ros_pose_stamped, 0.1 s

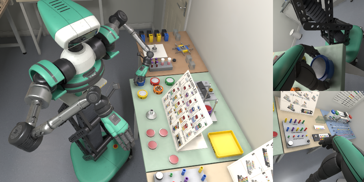R 475 -213 408, 0 0 -100, 100 0 0, 96, tips 15 -12 123, 21 106 124, 4 106 125, -13 107 122, -28 104 102. L 120 436 19, 13 -3 -99, 15 99 -1, 75, tips 15 -2 125, 24 -91 125, 6 -92 125, -10 -40 66, -21 -39 60. Base. Camera 808 -577 1188, -40 56 -72, 81 59 2
right_pose: {position: {x: 0.4747, y: -0.2134, z: 0.4078}, orientation: {x: -0.707, y: -0.707, z: 0.001, w: 0.001}}
right_gripper: {position: 0.0960}
right_thumb: {thumb_x: 0.0149, thumb_y: -0.0120, thumb_z: 0.1231}
right_index: {index_x: 0.0211, index_y: 0.1056, index_z: 0.1242}
right_middle: {middle_x: 0.0039, middle_y: 0.1063, middle_z: 0.1253}
right_ring: {ring_x: -0.0125, ring_y: 0.1067, ring_z: 0.1216}
right_little: {little_x: -0.0281, little_y: 0.1044, little_z: 0.1022}
left_pose: {position: {x: 0.1204, y: 0.4361, z: 0.0187}, orientation: {x: 0.076, y: 0.995, z: -0.008, w: 0.068}}
left_gripper: {position: 0.0748}
left_thumb: {thumb_x: 0.0152, thumb_y: -0.0015, thumb_z: 0.1246}
left_index: {index_x: 0.0241, index_y: -0.0911, index_z: 0.1254}
left_middle: {middle_x: 0.0064, middle_y: -0.0916, middle_z: 0.1254}
left_ring: {ring_x: -0.0100, ring_y: -0.0398, ring_z: 0.0661}
left_little: {little_x: -0.0212, little_y: -0.0388, little_z: 0.0600}
base: {forward: 0.0000, left: 0.0000, turn_left: 0.000}

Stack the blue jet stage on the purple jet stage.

right_pose: {position: {x: 0.4746, y: -0.2136, z: 0.4078}, orientation: {x: -0.707, y: -0.707, z: 0.001, w: 0.001}}
left_pose: {position: {x: 0.1203, y: 0.4360, z: 0.0187}, orientation: {x: 0.076, y: 0.995, z: -0.008, w: 0.068}}
left_gripper: {position: 0.0657}
left_thumb: {thumb_x: 0.0152, thumb_y: -0.0046, thumb_z: 0.1246}
left_index: {index_x: 0.0241, index_y: -0.0873, index_z: 0.1254}
left_middle: {middle_x: 0.0063, middle_y: -0.0848, middle_z: 0.1255}
left_ring: {ring_x: -0.0101, ring_y: -0.0399, ring_z: 0.0663}
left_little: {little_x: -0.0209, little_y: -0.0387, little_z: 0.0599}
